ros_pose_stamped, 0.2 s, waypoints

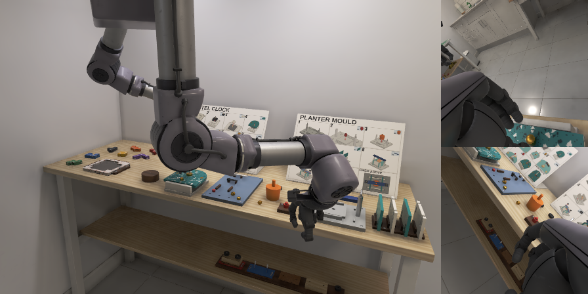R 358 -156 85, -1 2 -100, 30 95 2, 20, tips 15 22 108, 23 71 110, 5 43 74, -11 40 66, -27 38 59. L 180 366 93, 0 0 -100, 8 100 0, 26, tips 15 -26 125, 22 -68 126, 5 -67 126, -11 -40 66, -27 -38 59. Base. Camera -83 -730 511, 34 89 -28, 94 -35 2
right_pose: {position: {x: 0.3584, y: -0.1561, z: 0.0847}, orientation: {x: -0.151, y: -0.989, z: -0.009, w: 0.006}}
right_gripper: {position: 0.0204}
right_thumb: {thumb_x: 0.0152, thumb_y: 0.0218, thumb_z: 0.1082}
right_index: {index_x: 0.0231, index_y: 0.0711, index_z: 0.1097}
right_middle: {middle_x: 0.0050, middle_y: 0.0432, middle_z: 0.0739}
right_ring: {ring_x: -0.0113, ring_y: 0.0402, ring_z: 0.0661}
right_little: {little_x: -0.0271, little_y: 0.0380, little_z: 0.0592}
left_pose: {position: {x: 0.1802, y: 0.3661, z: 0.0925}, orientation: {x: -0.039, y: -0.999, z: 0.002, w: 0.001}}
left_gripper: {position: 0.0264}
left_thumb: {thumb_x: 0.0147, thumb_y: -0.0260, thumb_z: 0.1245}
left_index: {index_x: 0.0223, index_y: -0.0675, index_z: 0.1257}
left_middle: {middle_x: 0.0050, middle_y: -0.0675, middle_z: 0.1256}
left_ring: {ring_x: -0.0113, ring_y: -0.0397, ring_z: 0.0661}
left_little: {little_x: -0.0270, little_y: -0.0375, little_z: 0.0594}
base: {forward: 0.0000, left: 0.0000, turn_left: 0.000}

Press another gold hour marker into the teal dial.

right_pose: {position: {x: 0.3582, y: -0.1563, z: 0.0845}, orientation: {x: -0.151, y: -0.989, z: -0.009, w: 0.006}}
right_gripper: {position: 0.0203}
right_thumb: {thumb_x: 0.0151, thumb_y: 0.0216, thumb_z: 0.1080}
right_index: {index_x: 0.0233, index_y: 0.0710, index_z: 0.1096}
right_middle: {middle_x: 0.0050, middle_y: 0.0436, middle_z: 0.0734}
right_ring: {ring_x: -0.0113, ring_y: 0.0402, ring_z: 0.0662}
right_little: {little_x: -0.0273, little_y: 0.0377, little_z: 0.0588}
left_pose: {position: {x: 0.1798, y: 0.3662, z: 0.0922}, orientation: {x: -0.039, y: -0.999, z: 0.002, w: 0.001}}
left_gripper: {position: 0.0370}
left_thumb: {thumb_x: 0.0147, thumb_y: -0.0110, thumb_z: 0.1265}
left_index: {index_x: 0.0243, index_y: -0.0855, index_z: 0.1277}
left_middle: {middle_x: 0.0050, middle_y: -0.0515, middle_z: 0.1116}
left_ring: {ring_x: -0.0115, ring_y: -0.0397, ring_z: 0.0662}
left_little: {little_x: -0.0273, little_y: -0.0375, little_z: 0.0591}
base: {forward: 0.0000, left: 0.0002, turn_left: 0.000}
